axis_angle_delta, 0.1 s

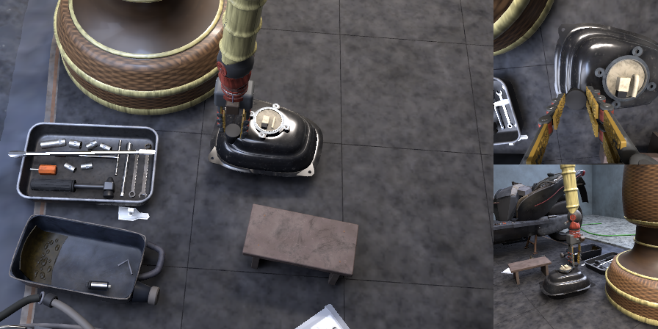R 377 268 156, 0 1 -100, 4 100 1, 41. Camera 1262 286 1579, -48 1 -88, -6 100 5

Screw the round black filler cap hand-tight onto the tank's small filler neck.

position: 0.1 -0.1 -0.4; rotation: 0.00 0.00 -1.00 27.4; gripper: 3.6
